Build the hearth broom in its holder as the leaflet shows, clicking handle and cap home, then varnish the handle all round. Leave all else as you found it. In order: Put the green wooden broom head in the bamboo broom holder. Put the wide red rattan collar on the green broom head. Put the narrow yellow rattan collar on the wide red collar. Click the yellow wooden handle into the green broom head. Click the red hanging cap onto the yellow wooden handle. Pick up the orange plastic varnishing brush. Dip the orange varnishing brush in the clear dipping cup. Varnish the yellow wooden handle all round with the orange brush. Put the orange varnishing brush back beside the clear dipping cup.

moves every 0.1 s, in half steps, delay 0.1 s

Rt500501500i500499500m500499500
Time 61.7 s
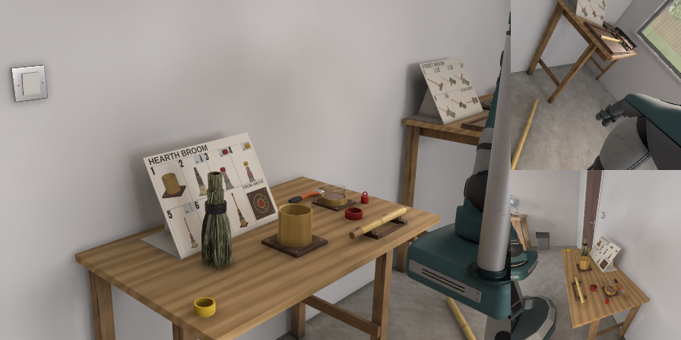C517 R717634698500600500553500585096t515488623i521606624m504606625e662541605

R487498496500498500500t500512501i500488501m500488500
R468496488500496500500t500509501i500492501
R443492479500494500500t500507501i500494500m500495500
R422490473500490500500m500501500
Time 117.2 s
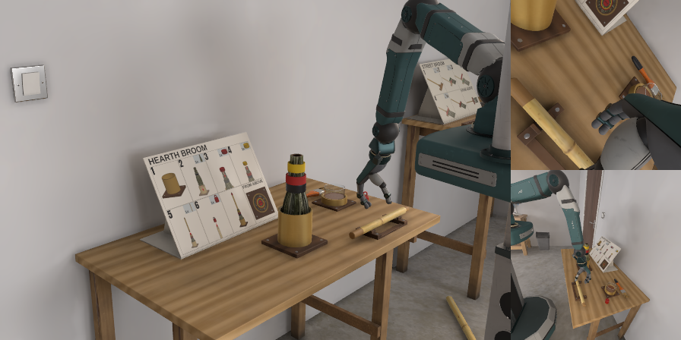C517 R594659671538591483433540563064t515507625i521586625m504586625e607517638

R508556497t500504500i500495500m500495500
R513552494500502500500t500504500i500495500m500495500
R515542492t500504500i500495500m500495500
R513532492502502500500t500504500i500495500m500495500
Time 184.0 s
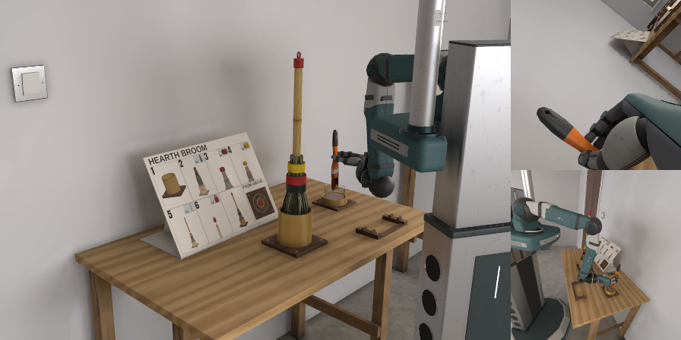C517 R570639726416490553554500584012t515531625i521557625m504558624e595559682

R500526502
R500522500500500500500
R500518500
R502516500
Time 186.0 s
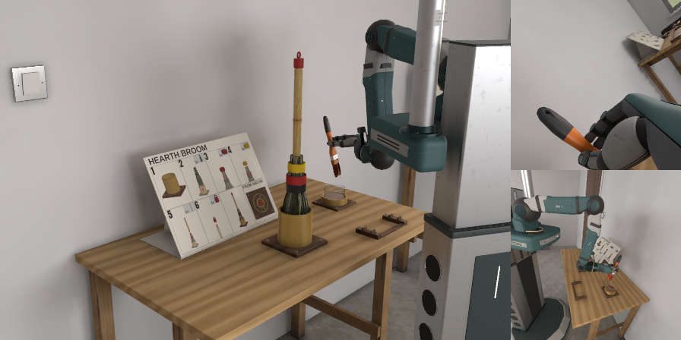C517 R563620719414522547546493588012t515531625i521557625m504558624e591525677

R455434443484476439500
R458438441485472441500
R462440438487468441500
R468440438489466443500
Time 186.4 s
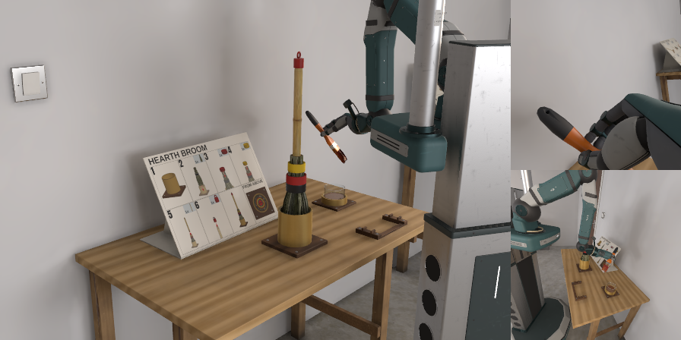C517 R555609707425560527525487596012t515531625i521557625m504558624e592495660

R474440435489464443500
R479442430489460445500
R487444425489458447500
R496444422490456449500
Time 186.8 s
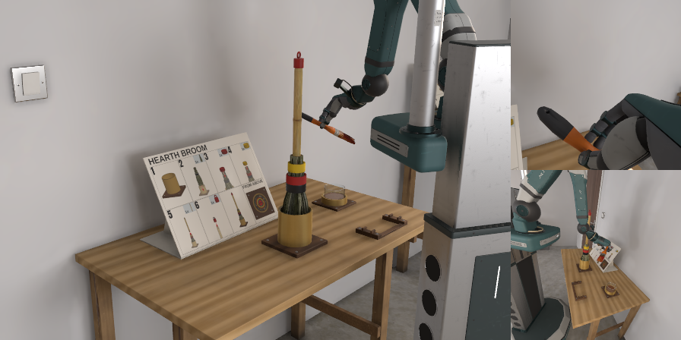C517 R553599694446584508498489599012t515531625i521557625m504558624e599479642

R502442417490454451500
R507442412492452453500
R511444408493450457500
R512446406491448459500
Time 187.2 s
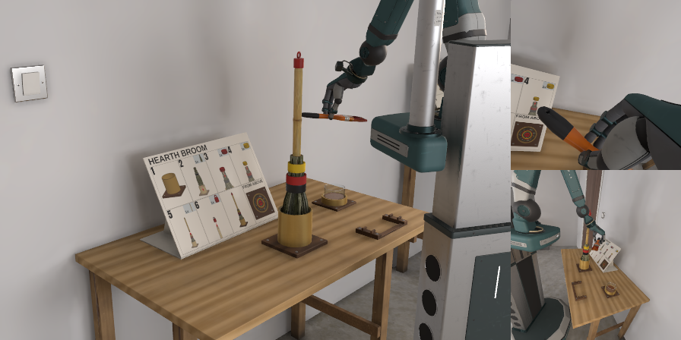C517 R556587674481598489460503592012t515531625i521557625m504558624e615466614

R512446402491444461500
R512448402491442463500
R508450400492442467500
R502450401492440469500
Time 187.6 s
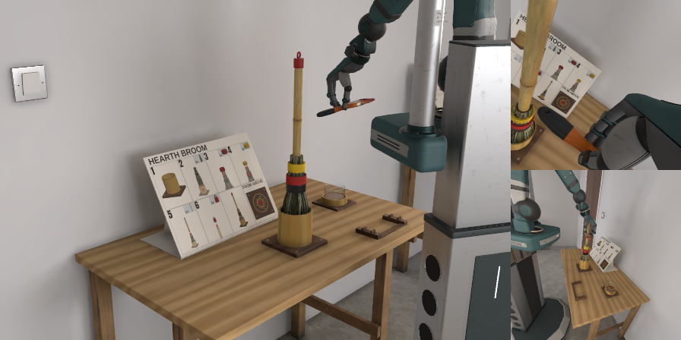C517 R561577654513598483431521569012t515531625i521557625m504558624e628464600

R494454400492438471500t502518495
R485456399493438473500
R476458402493438477500
R467460401493438477500
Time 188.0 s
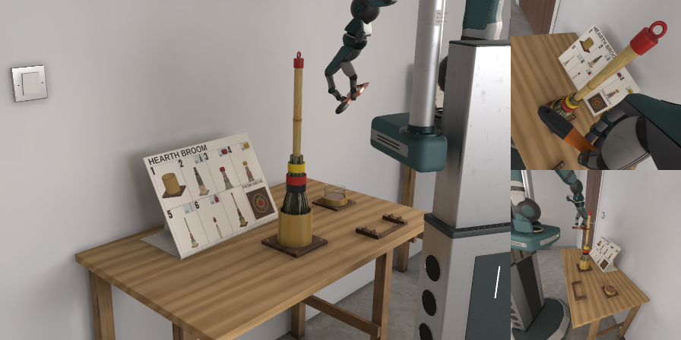C517 R562569637535593489415536538012t516531625i521557625m504558624e635465596

R455462401495438478500
R448464404495440478500
R442466410496446480500
R437468417498452482500
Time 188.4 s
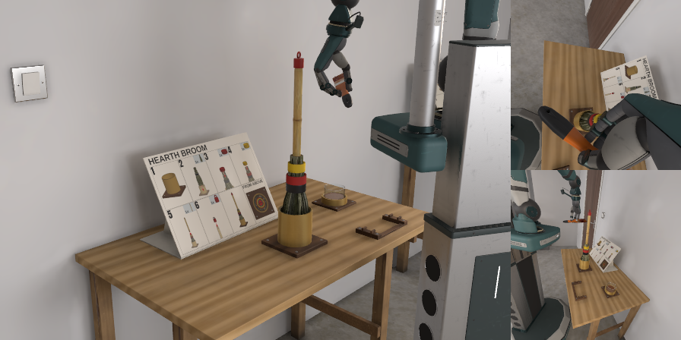C517 R553560618551585507415552494012t516531625i521557625m504558624e630464601

R437472431498462486500
R441476449499470488500
R450484474499484492500
R461490495499494494500
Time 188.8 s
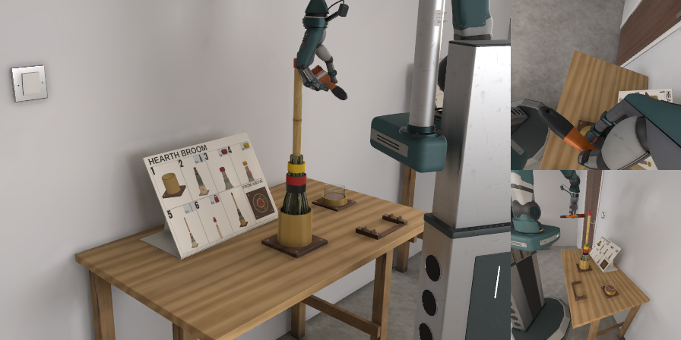C517 R542555608556581519423559476012t516531625i521557625m504558624e617464603

R478494503
R492498503
hold
R500500500
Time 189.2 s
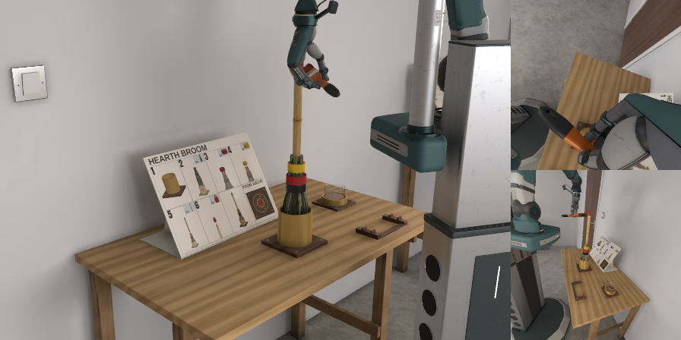C517 R540554608557580519424560475012t516531625i521557625m504558624e614465603

R498500502
R494500517500496500500
R492502533500492500500
R491502539
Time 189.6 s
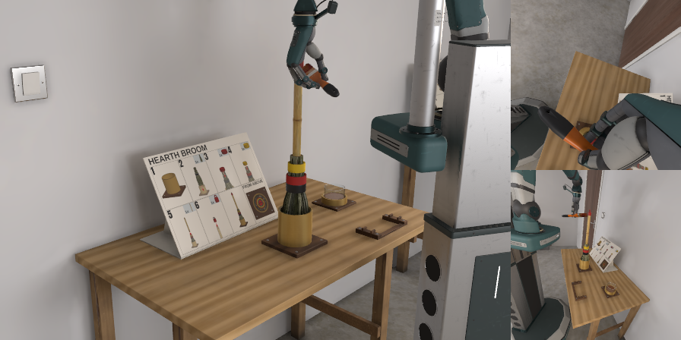C517 R539555612557580520425560473012t516531625i521557625m504558624e613465604

R490500535
R495500523
R500504512
R505510509t500517494i499490496
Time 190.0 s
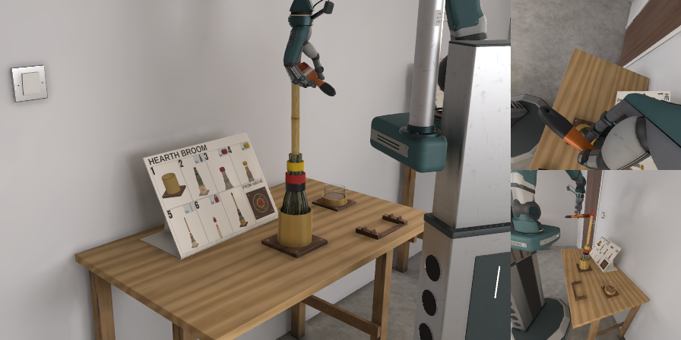C517 R538555616557580521425560473012t517531625i521558625m504558624e611465605

R507516509500502500500
R507526507
R502536502
R502552498
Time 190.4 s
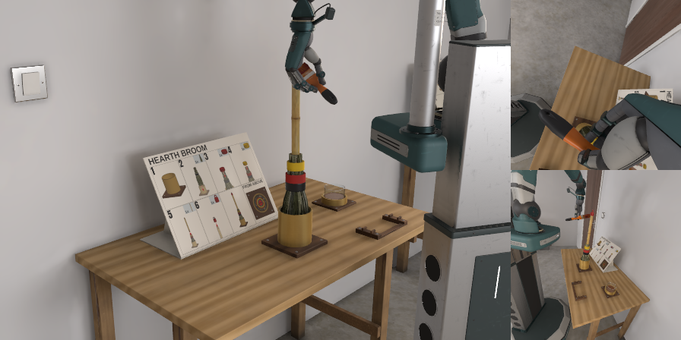C517 R539559618557580520425560473011t517531625i521558625m504558624e611465605

R501568496
R501576496
R502576498
R502576498
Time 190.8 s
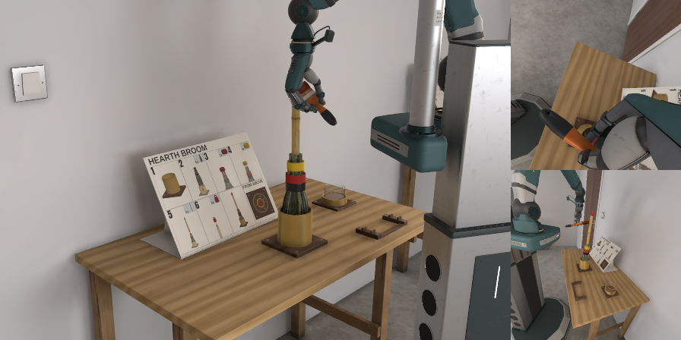C517 R539573617557580520425560473011t517531625i521558625m504557624e605467606

R501576496
R501576496t499517494
R501576496
R502576498
